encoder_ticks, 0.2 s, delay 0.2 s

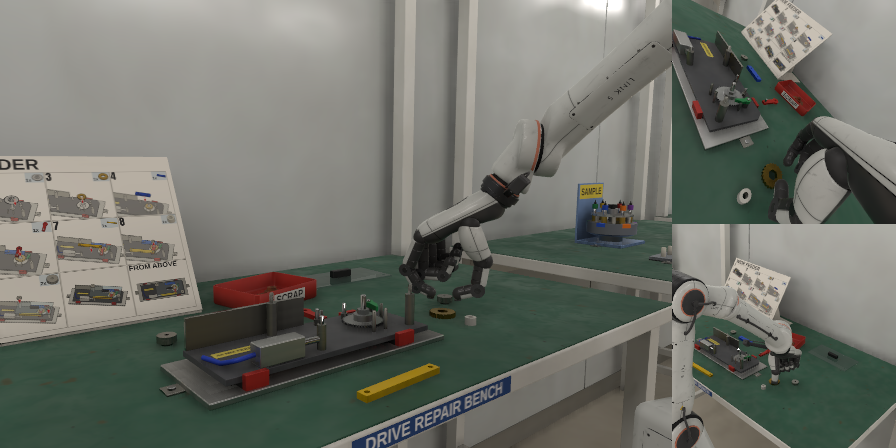R joints -20 2 127 38 28 -72, 505 251 24, 0 1 -100, 67 74 0, 13, tips 24 43 154, 25 91 156, 9 62 105, -14 57 94, -30 56 84. Torso joints 367. Camera -282 726 259, 94 -33 -12, -33 -94 0
1820,2068,3490,2475,2367,1228,13,24,43,154,25,91,156,9,62,105,-14,57,94,-30,56,84,367

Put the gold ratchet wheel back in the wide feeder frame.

1809,2076,3498,2493,2344,1232,29,23,32,155,24,101,157,9,62,106,-14,57,94,-31,56,84,367
